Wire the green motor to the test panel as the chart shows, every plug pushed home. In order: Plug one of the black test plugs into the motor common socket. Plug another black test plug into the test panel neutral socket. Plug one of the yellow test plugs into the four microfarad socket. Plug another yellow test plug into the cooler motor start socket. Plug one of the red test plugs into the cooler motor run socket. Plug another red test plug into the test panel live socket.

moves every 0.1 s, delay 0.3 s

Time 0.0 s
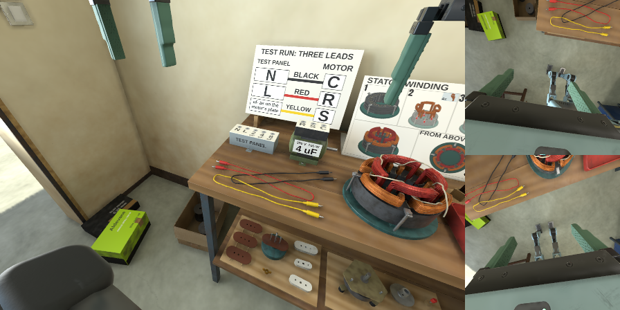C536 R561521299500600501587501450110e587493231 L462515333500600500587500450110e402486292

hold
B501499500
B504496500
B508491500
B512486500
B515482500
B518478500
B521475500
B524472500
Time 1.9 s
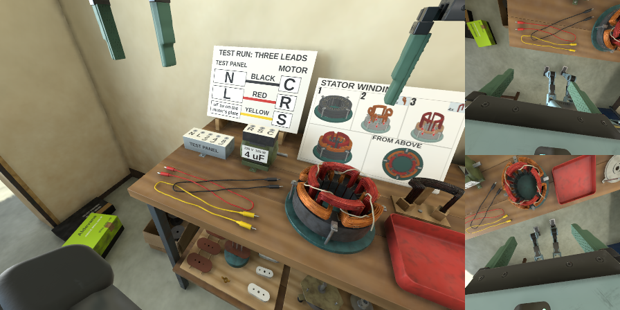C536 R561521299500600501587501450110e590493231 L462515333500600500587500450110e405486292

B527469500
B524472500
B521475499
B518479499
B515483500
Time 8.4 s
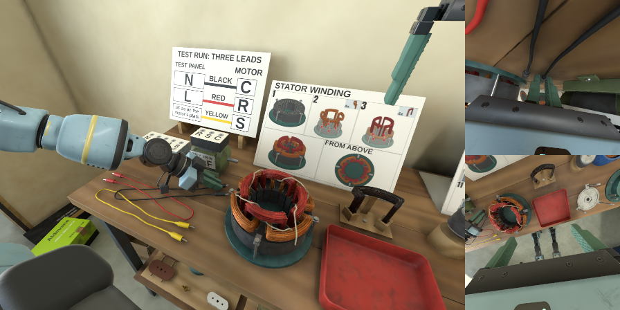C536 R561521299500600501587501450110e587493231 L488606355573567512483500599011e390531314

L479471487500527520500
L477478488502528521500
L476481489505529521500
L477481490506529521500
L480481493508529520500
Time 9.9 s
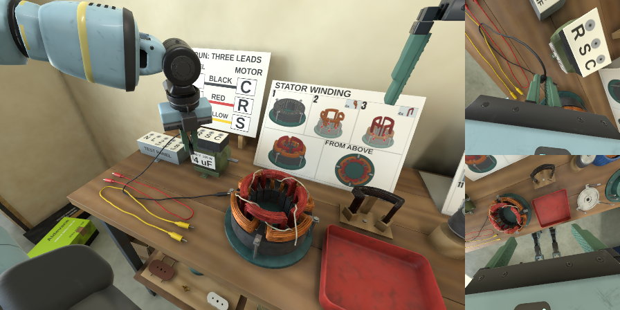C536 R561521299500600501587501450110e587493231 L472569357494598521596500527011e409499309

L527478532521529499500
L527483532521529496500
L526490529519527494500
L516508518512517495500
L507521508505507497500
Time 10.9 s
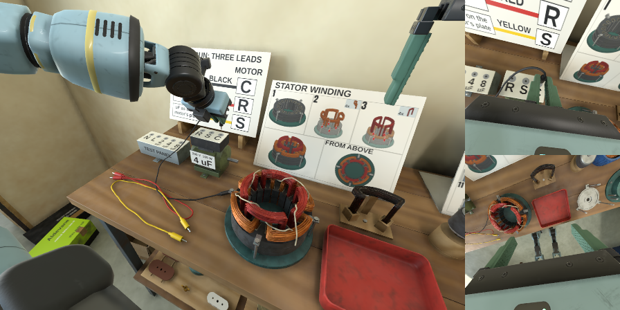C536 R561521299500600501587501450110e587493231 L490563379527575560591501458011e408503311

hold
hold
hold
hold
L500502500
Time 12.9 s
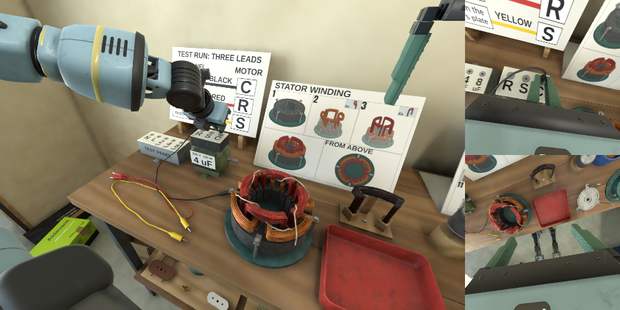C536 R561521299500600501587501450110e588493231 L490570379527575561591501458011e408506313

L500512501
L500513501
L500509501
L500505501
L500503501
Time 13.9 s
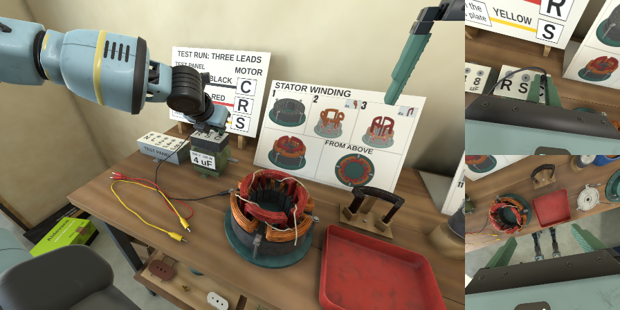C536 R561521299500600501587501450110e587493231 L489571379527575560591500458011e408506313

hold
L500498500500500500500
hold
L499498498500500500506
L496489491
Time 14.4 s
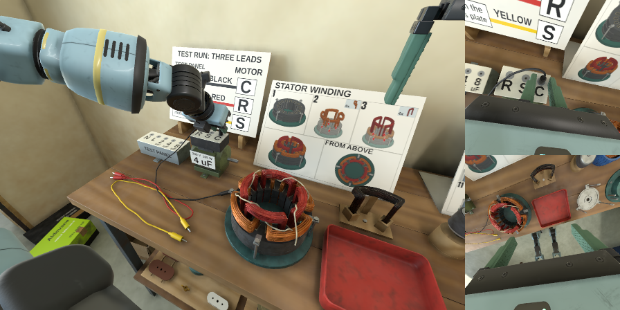C536 R561521299500600501587501450110e587493231 L490570379527575560591501458024e408506313

L490483481498497501500
L479486471492488502500
L472495466487479504500
L470506467483473504500
L472515470481471503500
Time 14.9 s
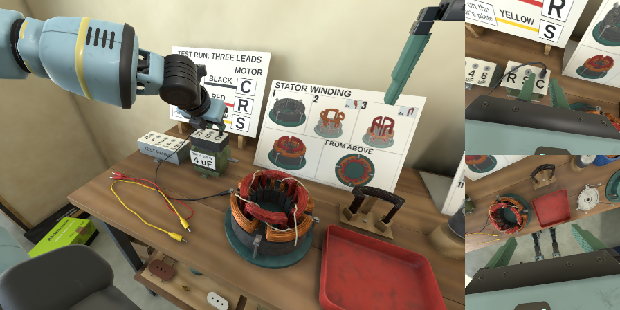C536 R561521299500600501587501450110e588493231 L485565371522578559594500465030e404503309

L474519472480470501500
L476520474480469498500
L480520476480470496500
L485519478481470495500
L492518481482470493500
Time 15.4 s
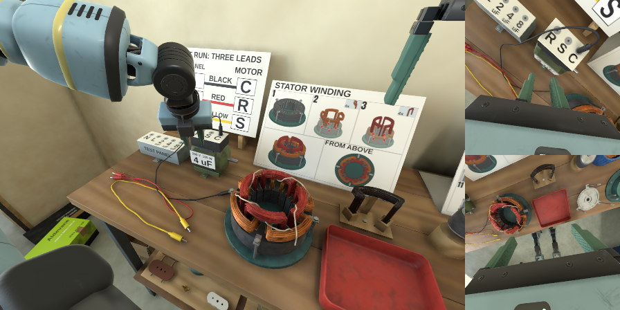C536 R561521299500600501587501450110e587493231 L470572355495594533598499517030e405499307

L498517484483471490500
L503517487485471488500
L508517491486471487500e487520505
L513517494488471485500
L518516498489471484500
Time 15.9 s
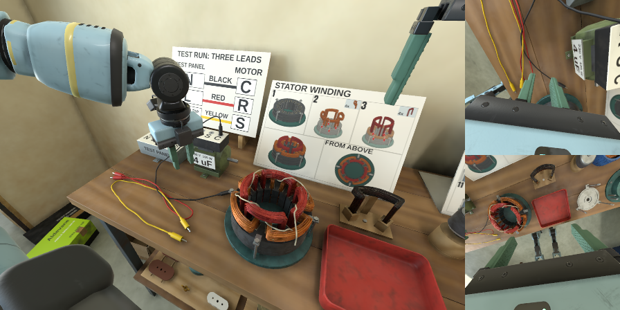C536 R561521299500600501587501450110e587493231 L467581345502600499574499567030e401506309

L522515501491471483500
L524515504493471482500
L525514505496471481500
L523513506498473482500
L518510505499478485500
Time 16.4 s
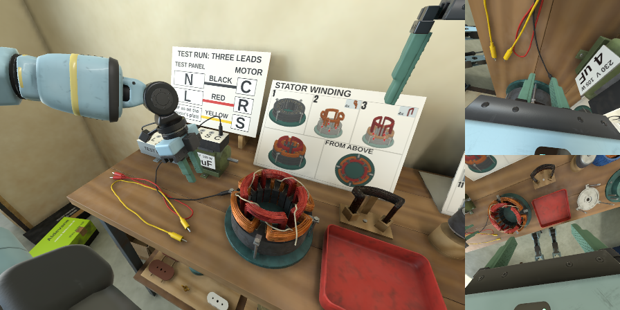C536 R561521299500600501587501450110e587493231 L477590345536593490527500596030e395515311

L512507504500485490500
L507503502501493495500
L502501500501498498500
hold
hold
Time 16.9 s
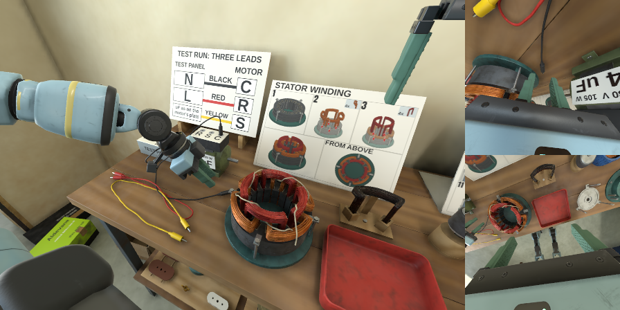C536 R561521299500600501587501450110e587493231 L485595347557582504493500600030e392519311

hold
L507505500500499500497
L514512500500498500500
L519519501500497500500
L519523501500496500500
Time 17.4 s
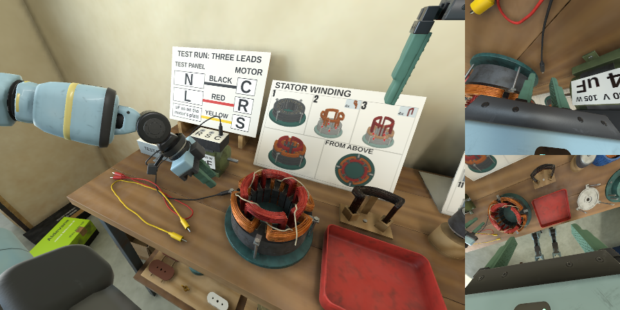C536 R561521299500600501587501450110e588493231 L486595347557582505492500600027e393519311

L512522500
L505518500500499500500
L500512500
L499508500
hold
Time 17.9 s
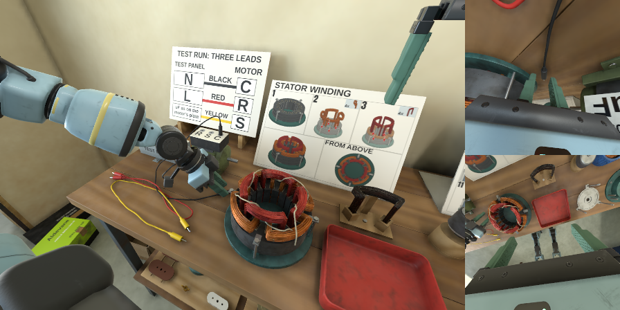C536 R561521299500600501587501450110e587493231 L493606347557582507487500599027e404517317

L500502500
L500502501500500500473
hold
hold
hold
hold
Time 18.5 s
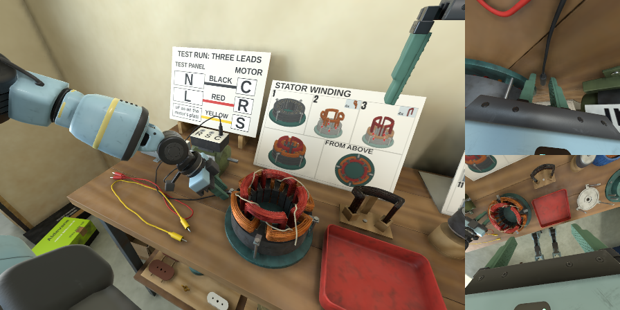C536 R561521299500600501587501450110e587493231 L493608347557582507487500599021e404519318

hold
hold
L500489500
L496477501500501502500
L478470504500509509500
L457472508499518517500e480497488
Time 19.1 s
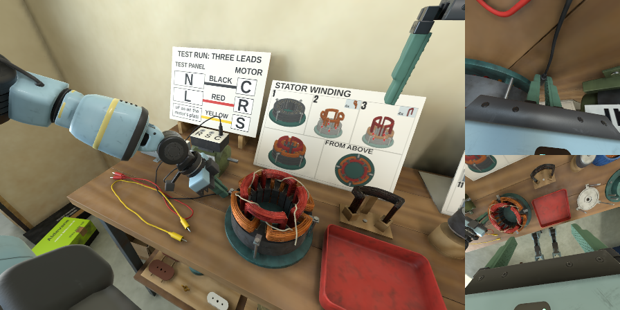C536 R561521299500600501587501450110e587493231 L493606347557582508487500599011e403518317

L443478511500523521500
L439485512502525523500
L437489514504526524500
L437489517506526524500
L441489521509526523500
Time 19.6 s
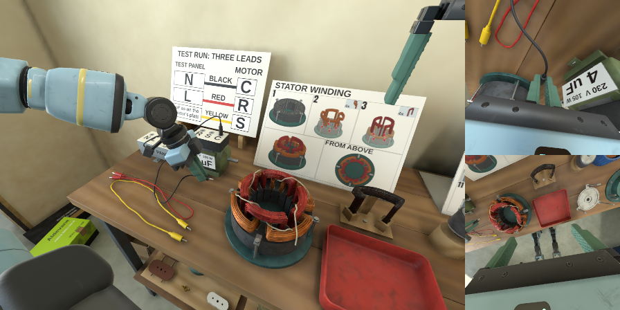C536 R561521299500600501587501450110e588493231 L471594352532595495518499598011e395515311

L445489526511526522500
L450488531513525521500
L455487535515525520500
L462486540517526518500
L468486543519526516500
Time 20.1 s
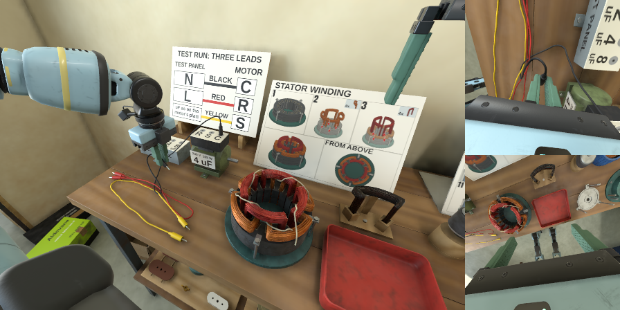C536 R561521299500600501587501450110e587493231 L441588364492599507562499579011e393511308

L473485548520526514500
L478485551521526512500
L482484554523526510500
L484485555524526508500
L486490555524526505500
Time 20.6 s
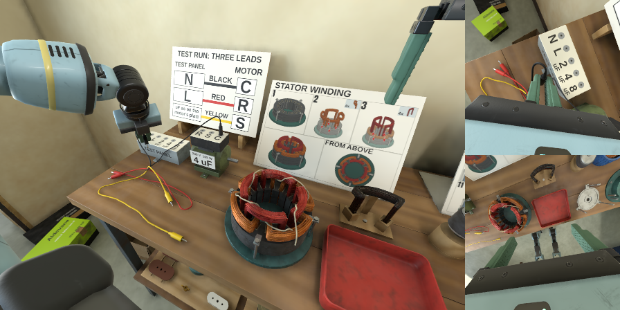C536 R561521299500600501587501450110e587493231 L424580388479585548591500541011e389511305

L489498550522524503500
L493512531515516502500
L497521512507507501500
L500516503
L500506500
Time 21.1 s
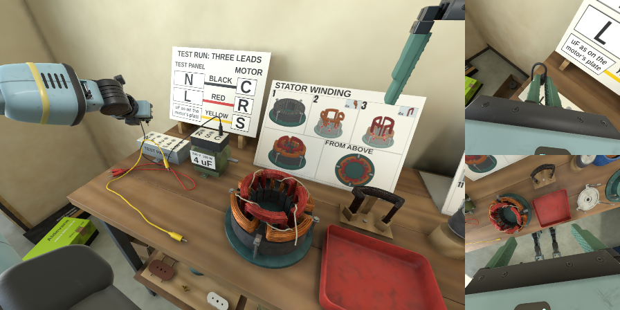C536 R561521299500600501587501450110e588493231 L418578413499560580600500501011e382522304

hold
hold
L500501500
L501503500
L501505499
L500506499
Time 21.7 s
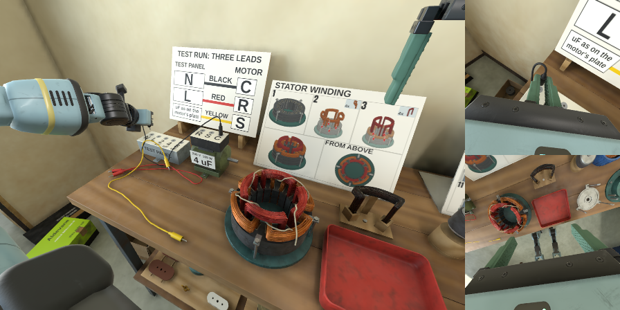C536 R561521299500600501587501450110e587493231 L418582413500558581600501499011e382525305

L500506499
L500505500
L500505500
L500506500
L500507499
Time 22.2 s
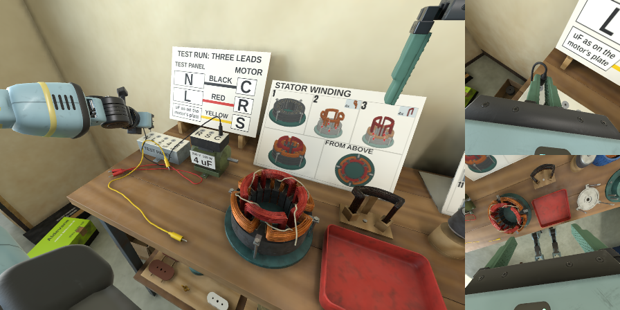C536 R561521299500600501587501450110e587493231 L418585413500558581600501499011e382526306

L500506500
L500505500
L500506500
L500508501
L500508501
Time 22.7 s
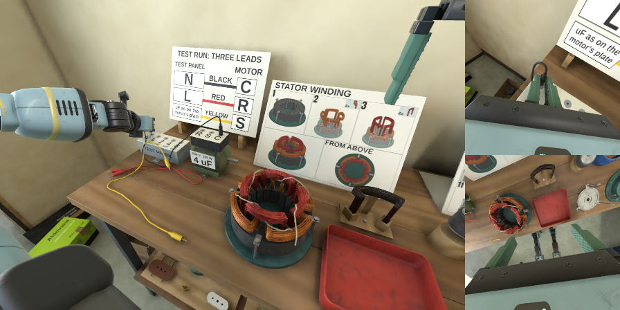C536 R561521299500600501587501450110e587493231 L418588413501558581600501499011e382527306

L500509501
L500509501
L500511501
L499513501
L499514501
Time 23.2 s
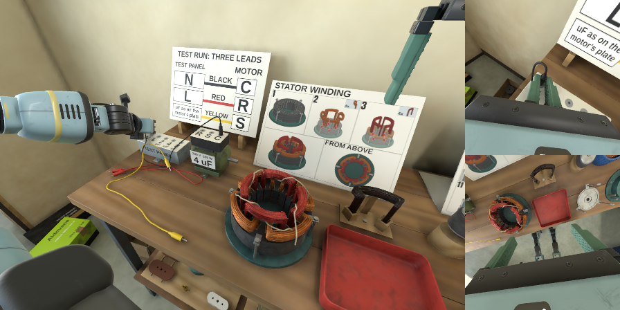C536 R561521299500600501587501450110e587493231 L418589413500557582600501499011e382528307

L500509501
L500506501
L500503501
L500501501
L500499501
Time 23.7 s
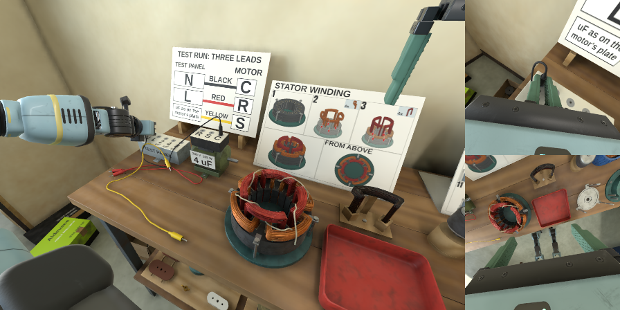C536 R561521299500600501587501450110e587493231 L418591413500557582600501499011e382529307

hold
hold
L500499501500500500513
hold
L500499500
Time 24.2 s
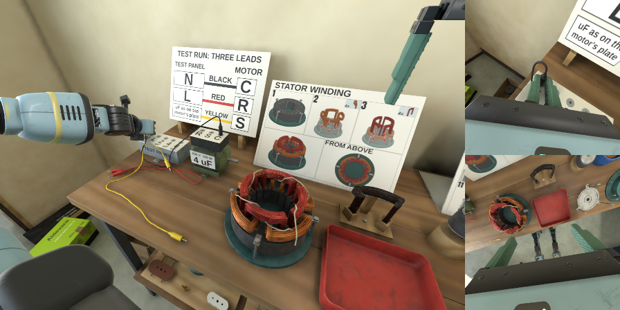C536 R561521299500600501587501450110e587493231 L418590413500558581600501499011e382528307

hold
L500498497
L499492488
L501485477499498499500
L509481466493492499500
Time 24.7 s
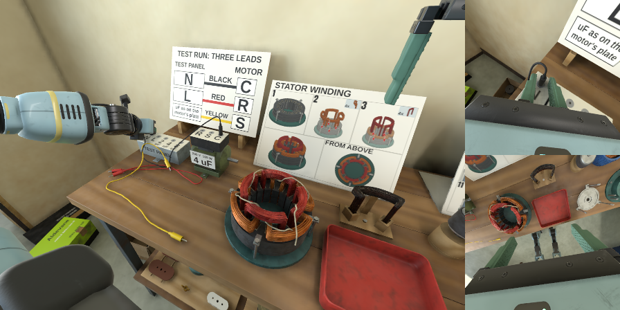C536 R561521299500600501587501450110e587493231 L418590413500558581600501499024e382528306

L516481459487486498500
L523487461482481497500
L526495466478477496500
L529500468477476494500
L532503468478476492500
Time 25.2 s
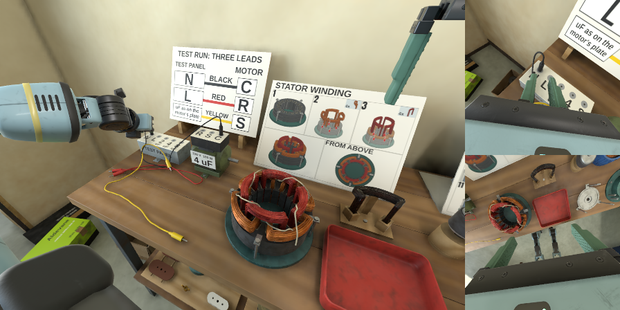C536 R561521299500600501587501450110e588493231 L423582397491568573599498513024e380522302

L532505468479476490500
L531506470481477489500
L525506476485482490500
L517504484490488493500
L509502492495494496500
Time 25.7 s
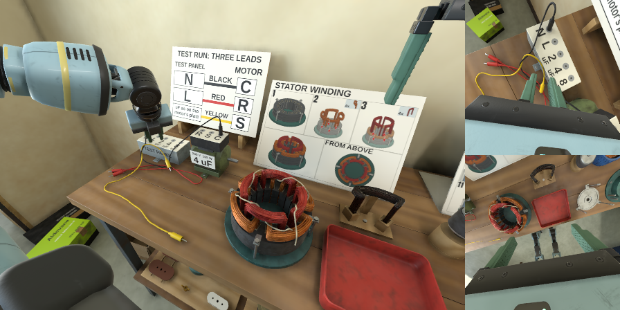C536 R561521299500600501587501450110e587493231 L438582380479592533583499555024e398510310

hold
hold
hold
hold
hold
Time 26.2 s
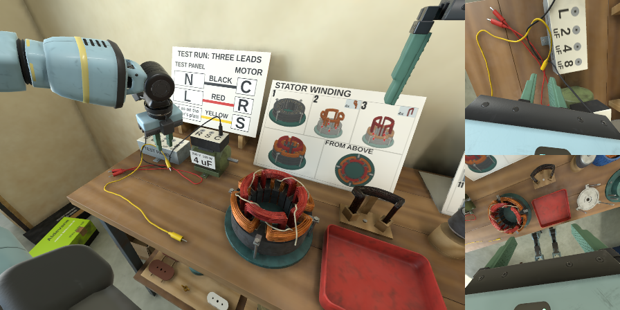C536 R561521299500600501587501450110e587493231 L444584374483597519574500567024e400510312

L499500500
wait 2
L498507502497503498500
L497515504493507495500
L495522506490511492500
L495525506490512492500
L496528505491509494500
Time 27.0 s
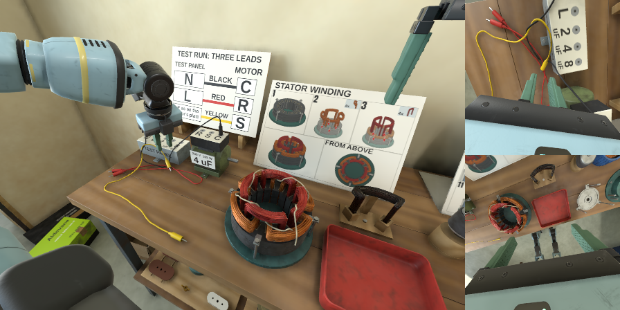C536 R561521299500600501587501450110e587493231 L444586375486598516576500565024e399513313

L498527504494506496500
L499523502497503498500
L499517501
L499512502
L498510503
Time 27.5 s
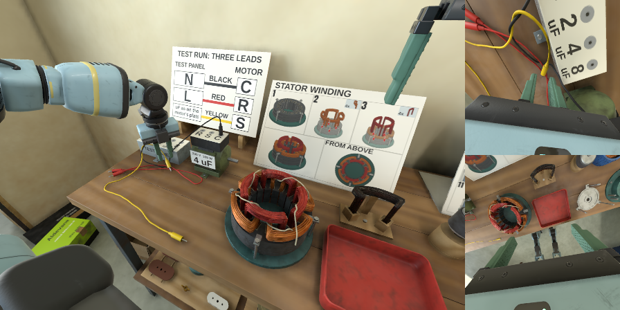C536 R561521299500600501587501450110e587493231 L442599377498600502586501552024e400522316

L498508503
L499506502
hold
L500502501500500500476
L500501501
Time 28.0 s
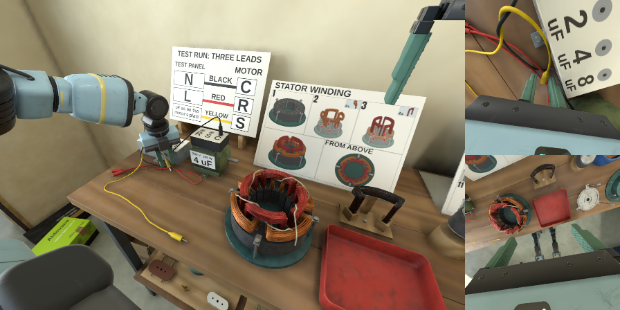C536 R561521299500600501587501450110e587493231 L441605378498600502586500551023e400524318

hold
hold
L500500500
hold
hold
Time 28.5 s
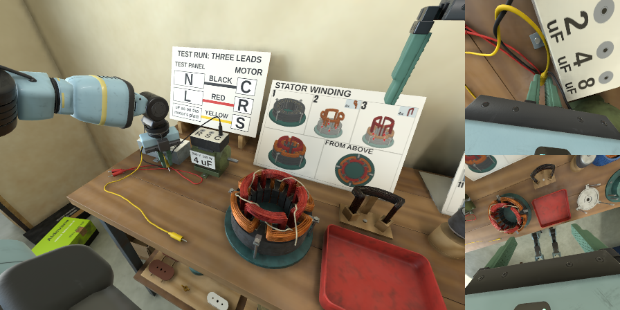C536 R561521299500600501587501450110e587493231 L441606379498600502586500551011e401524318

L500487500
L498474500502502501500
L489466503510508504500
L479465505518515509500
L476470508523518510500
L479476511525519509500
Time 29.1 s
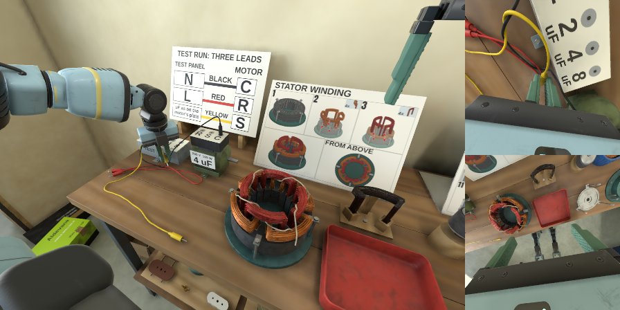C536 R561521299500600501587501450110e587493231 L439597379496600509588499547011e397520314

L488480516526520508500
L498479521527520506500
L510478526527520503500
L519478530528520501500
L525483534528520499500
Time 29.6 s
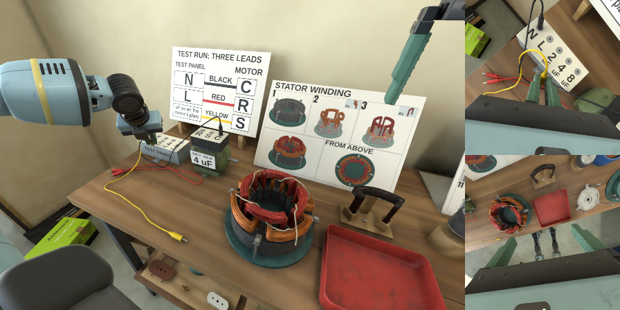C536 R561521299500600501587501450110e588493231 L431583387494583555599500512011e381523303

L526492533526519497500
L518508521517513497500
L507521507
L501516501
L499506500500500500500
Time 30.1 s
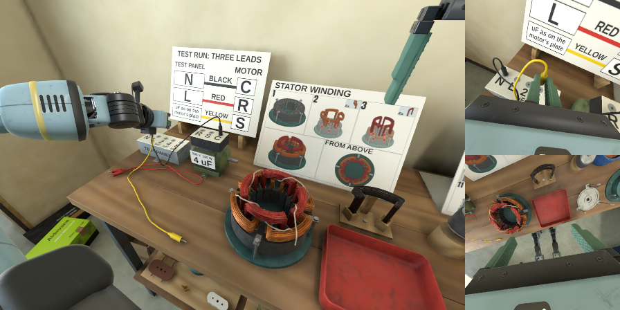C536 R561521299500600501587501450110e587493231 L442578402519552584598500478011e379529303

hold
hold
L500501500
L501503501
L501504501
L500505500
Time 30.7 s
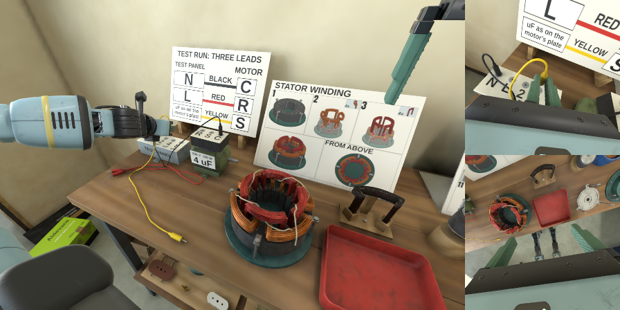C536 R561521299500600501587501450110e587493231 L442582402520551584597500478011e379531304

L500506500
L500506500
L501505501
L501506500
L500506500
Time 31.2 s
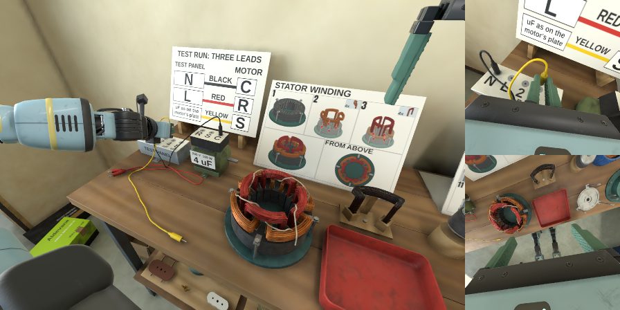C536 R561521299500600501587501450110e587493231 L443584402519551584597500478011e380531305

L500506500
L500506500
L500505500
L500505500
L500507500
